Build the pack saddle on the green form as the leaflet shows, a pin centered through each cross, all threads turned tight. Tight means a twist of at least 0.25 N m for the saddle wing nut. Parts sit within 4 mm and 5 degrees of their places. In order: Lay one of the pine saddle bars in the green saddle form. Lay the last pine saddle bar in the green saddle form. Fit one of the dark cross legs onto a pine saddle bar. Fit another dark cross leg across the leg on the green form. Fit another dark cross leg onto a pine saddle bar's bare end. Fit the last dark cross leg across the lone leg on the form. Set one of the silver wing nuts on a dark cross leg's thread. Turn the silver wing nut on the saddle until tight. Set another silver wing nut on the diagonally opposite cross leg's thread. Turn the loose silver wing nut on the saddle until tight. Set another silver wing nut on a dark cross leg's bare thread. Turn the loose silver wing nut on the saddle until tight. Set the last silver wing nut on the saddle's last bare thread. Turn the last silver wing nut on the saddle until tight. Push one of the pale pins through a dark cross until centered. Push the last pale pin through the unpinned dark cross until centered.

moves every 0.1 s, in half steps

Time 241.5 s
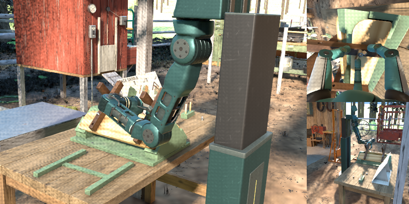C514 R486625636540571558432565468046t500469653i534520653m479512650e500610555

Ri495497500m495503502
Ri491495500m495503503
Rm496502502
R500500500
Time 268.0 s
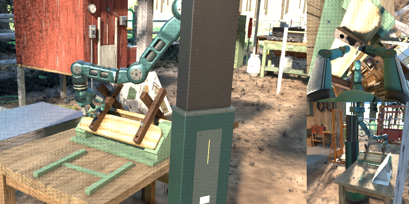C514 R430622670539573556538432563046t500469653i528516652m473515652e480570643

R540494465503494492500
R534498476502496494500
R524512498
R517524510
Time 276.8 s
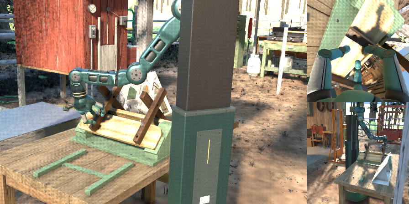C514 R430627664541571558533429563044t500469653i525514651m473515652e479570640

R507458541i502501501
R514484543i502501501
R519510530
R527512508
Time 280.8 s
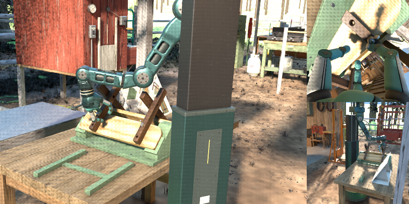C514 R439626666541570558526430566049t500469653i532518654m473515652e486574641

Ri491495497
R498502495t500504500i492496498m503498500
R494496494t500510500i489494499m508495500
R490486492t500505500i488493499m508495500
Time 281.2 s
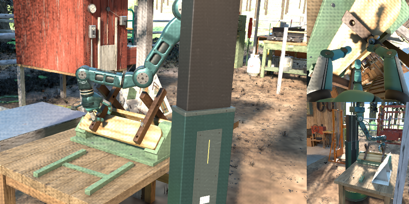C514 R439626666541570558526430567043t500473653i530517653m476514652e486574641

R485478488t500505500i488493499m504498500
R481478489496492494500t500503500i493496499m503498500
R471488503486474480500t500502499i497498498m502499499
R464500517476460466500t500508497i492495496m510494496
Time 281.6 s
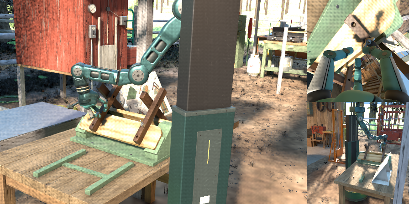C514 R434623665540571558512433573027t500478652i519511652m482511652e481571641

R460506524472454460500t500501500i498499500m501499500
R464506523475456463500t500505499i493496498m506497498
R481508517483470477500t500497502i503501502m496502502
R500512513t500498501
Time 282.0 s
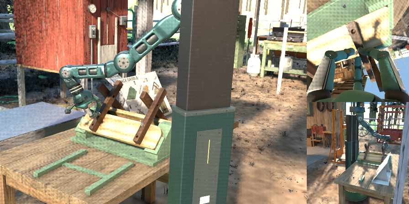C514 R428624669541570558479445581019t500481652i515509651m485509651e465558644

R510516512
R512518515499502502500
R507514511507512511500
R500508506514526520500
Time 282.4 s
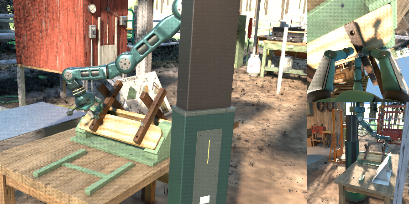C514 R430627672540571558485442580024t500479652i518510652m483510652e467560646

R495504502520532528500
R496502501520534528500
R498502499520534528500
R497502501520534528500
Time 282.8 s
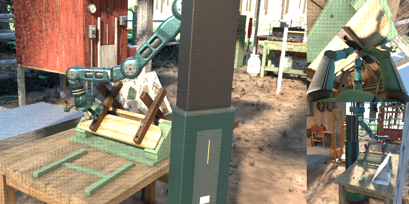C514 R429628672541571558517432571026t500479652i518510652m481511653e473565645

R495502502520534528500
R495502502520534528500
R495502502520534528500m503498499
R497500501522534529500
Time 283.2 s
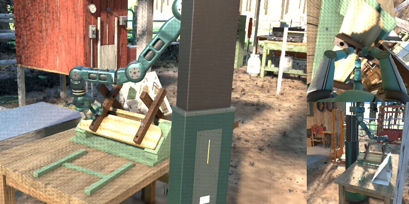C514 R428628673541571558542429557027t500479653i518510652m479512653e477569644

R497500501522534529500m505497499
R497500503520534528500
R497500503520534528500m506497498
R499500502522534529500
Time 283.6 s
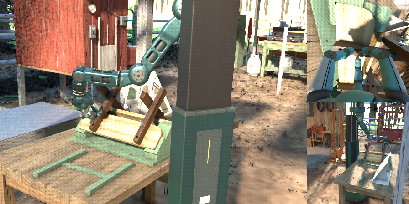C514 R427628673541571558569435531027t500479653i518510652m479512654e481571642

R499500502521536531500m508496497
R499500502521536531500m508495497
R499500502522536529500m509495496
R500500500520534528500m510494496
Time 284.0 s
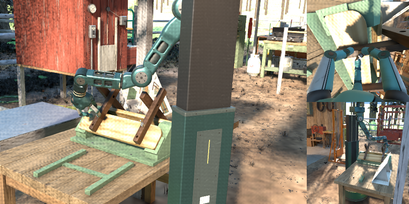C514 R427627674541571558585448504028t500479653i517510652m477513654e484573640

R501502498514524520500m511494496
Ri502501501m512493495
Rm513492495
Rm514492495
R501504496500502500500t500498500i504502500m513493494
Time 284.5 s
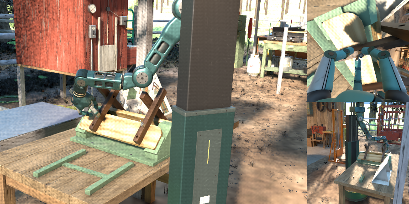C514 R427627675540571558588453496028t500479653i517510653m478513654e485574640

R503504497496492494500t500492500i510506500m508496495
R504504495490482486500t500490500i514508500m505497495
R502502494486476480500i515509501m503498496
R501500496486476480500i514508501m501500497
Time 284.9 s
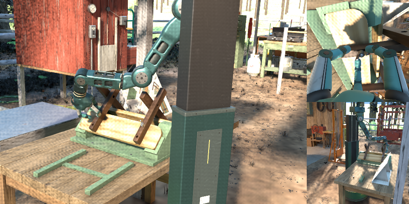C514 R427628674540571558582444512042t500470653i529517652m480511650e485574640

R501498498490484486500i507504500m499501498
Ri498499500m497502500
R500500500i495497500m494504503
Ri494497500m494503503
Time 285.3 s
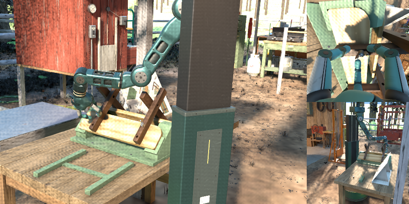C514 R427628673541571558579441517045t500469653i530517652m476514651e484573641

R498498499
R493486489m498501501
R487470478
R485456469501500503500
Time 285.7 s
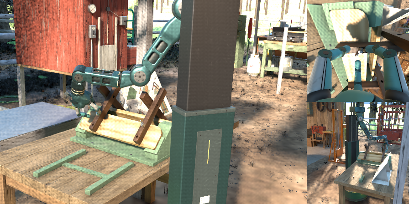C514 R425624671540571558579441517045t500469653i527516652m474515652e482572640

R493444466502502505500
R520424469508508513500
R550408478511514523500
R578400490511518527500
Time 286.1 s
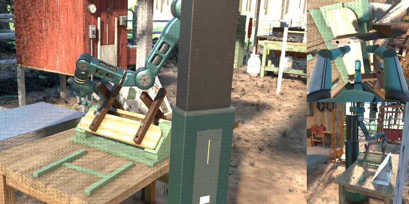C514 R431608665535572559586450510045t500469653i527516652m473515652e487575637

R590400503511520529500
R597406520511522529500
R598414535511524529500
R597422556508526526500
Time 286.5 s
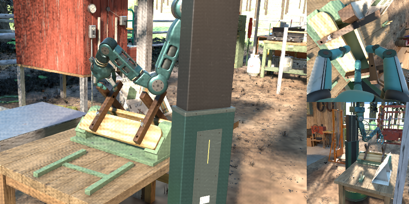C514 R450589669527576559595471493045t500469653i527516652m473515652e501581637

R593432572506528525500
R586448592503528522500
R577462606501530520500
R566472619499532515500
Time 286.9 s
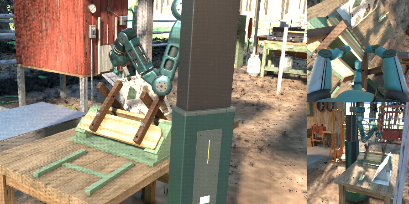C514 R466579688526580554596486474045t500469653i527516652m473515652e508582642

R554478623498534512500
R545476629499536510500
R538472630497538508500
R541468629495542507500
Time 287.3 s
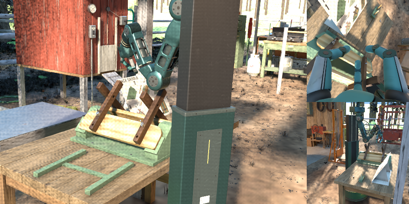C514 R476574713533583544587491451045t500469653i527516652m473515652e503580655

R549468626494544506500
R565478615495540509500
R586492603496538511500
R604504590497534514500
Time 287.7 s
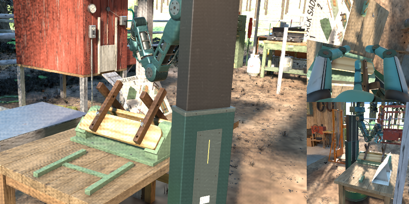C514 R488571733538587531572493431045t500469653i527516652m473515652e501573673

R612512578498532516500
R618518568498528516500
R618522561501526515500
R620524558501526515500
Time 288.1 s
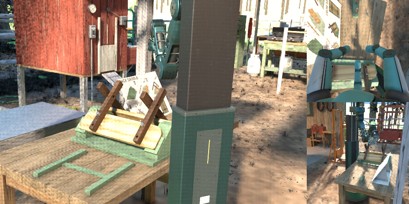C514 R514575749533592521554500416045t500469653i527516652m473515652e514573681

R621526554501524515500
R624526551501524515500
R623528548503524516500
R624528546503524516500
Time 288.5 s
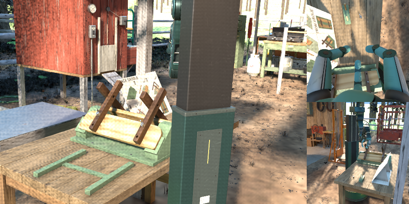C514 R539581759525595516539505408045t500469653i527516652m473515652e527572685

R624528544503522516500
R625528543503522516500
R626528541503522516500
R624528540503522516500
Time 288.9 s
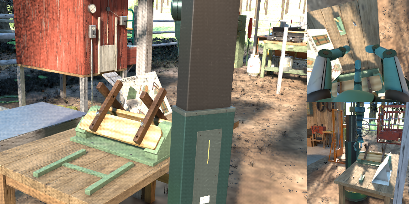C514 R564587768516598514523510403045t500469653i527516652m473515652e541568689

R621526537505522517500
R600522529503518514500
R575518521503514510500
R540510512503508503500
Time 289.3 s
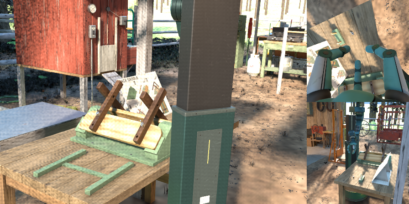C514 R583591773508599514509513401045t500469653i527516652m473515652e552561692

R515502505
hold
hold
hold
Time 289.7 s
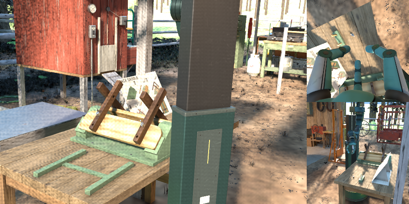C514 R584591774509599515509514401045t500469653i527516652m473515652e553561693

hold
B500500501
B499500505
B499500511
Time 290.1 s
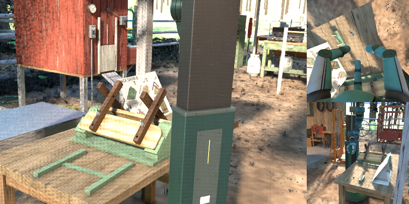C514 R583591774509599515510514401045t500469653i527516652m473515652e553561693

R498500499 B498500518
B498500524
R497500501 B497500531
B496500537
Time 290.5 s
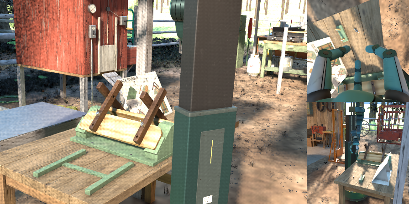C514 R572591776508599515517514402045t500469653i527516652m473515652e549561693

B495500543
R498500499 B495500548
B494500553
B494500558
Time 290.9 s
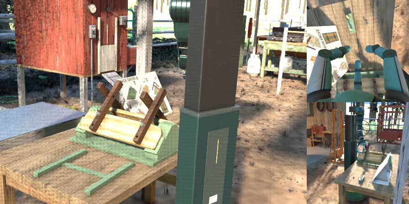C514 R554591778506599516528514405045t500469653i527516652m473515652e540561692

B493500563
B493500568
R498498499 B492500572
B492499576
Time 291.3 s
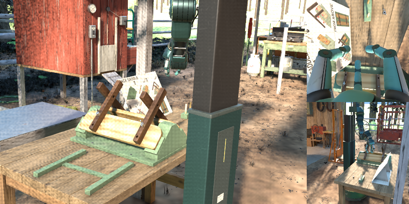C514 R525591776503599517546514412045t500469653i527516652m473515652e528561689

B491499580
B491499582
B491499584
B490499587
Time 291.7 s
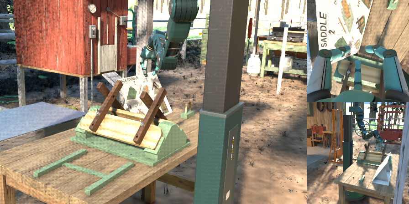C514 R487591764498599517567514427045t500469653i527516652m473515652e514561683

B490499589
B490499590
R501500498 B491499591
B490499592
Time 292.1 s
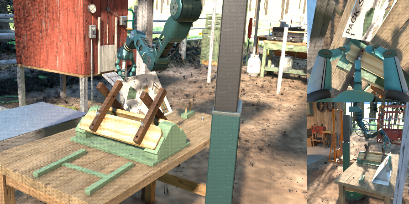C514 R455591744494599516583514446045t500469653i527516652m473515652e501561672

B490499592
B490499591
B490499590
B490499588
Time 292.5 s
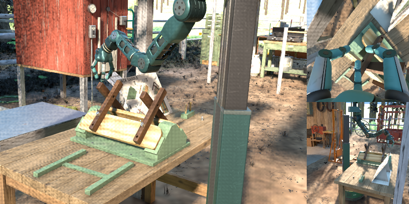C514 R428591716490599514594514470045t500469653i527516652m473515652e492561658

B491499587
B491499584
B491499581
B492499577
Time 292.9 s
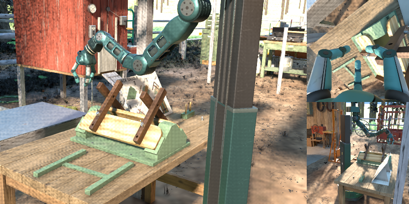C514 R412591689488599512599514490045t500469653i527516652m473515652e486561643

B492499575
B493499571
B493499566
B494499561
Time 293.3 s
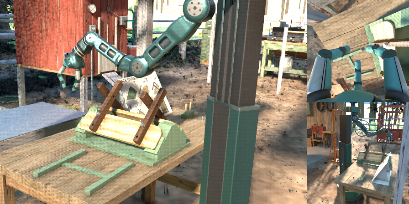C514 R402591656485599509598514512045t500469653i527516652m473515652e484561630

R499500502 B494499557
B494499551
B495499546
B496499540
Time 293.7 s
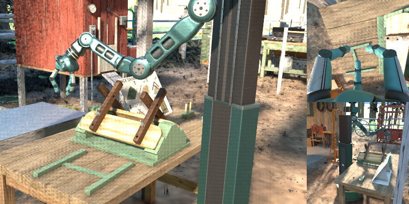C514 R399591635484599506596514526045t500469653i527516652m473515652e484561620

R501500503 B496499535
B497500529
B498500522
B499500516
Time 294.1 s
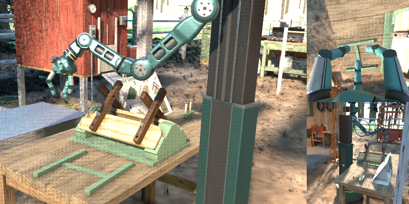C514 R399591624484599505593514533045t500469653i527516652m473515652e485561615

R499500502 B499500510
B498500504
B494500500
B486500497
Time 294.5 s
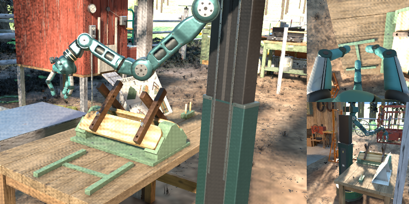C514 R400591623484599505593514535045t500469653i527516652m473515652e486561614

B476500494
B466500491
B457500489
B449500488
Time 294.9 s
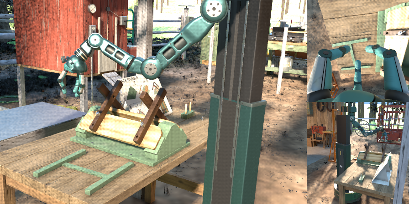C514 R409591632484599505593513534045t500469653i527516652m473515652e496561623

B443501487
B437501486
B433501486
B428501487
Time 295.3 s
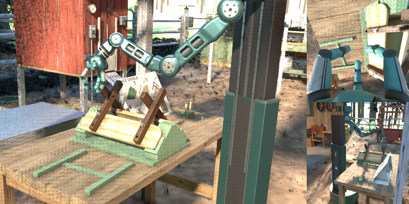C514 R432591656484599506594514530045t500469653i527516652m473515652e516561641

B426501486
B426501486
B426501486
B428501487
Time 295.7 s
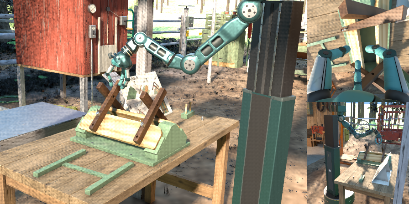C514 R455591677484599506595514527045t500469653i527516652m473515652e540561661

B431501488
B436501489
B441501489
B447501491
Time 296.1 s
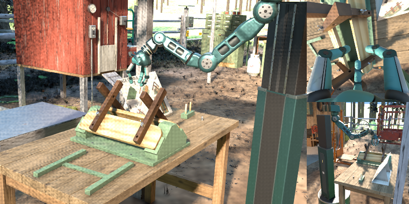C514 R481591699484599507596514523045t500469653i527516652m473515652e563561679

B454501493
B463501495
B472501496
B482501498
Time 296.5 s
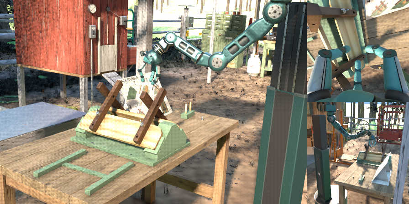C514 R493591709484598507597514521045t500469653i527516652m473515652e577561689

B491500500
B499500498
B502500491
B505500480
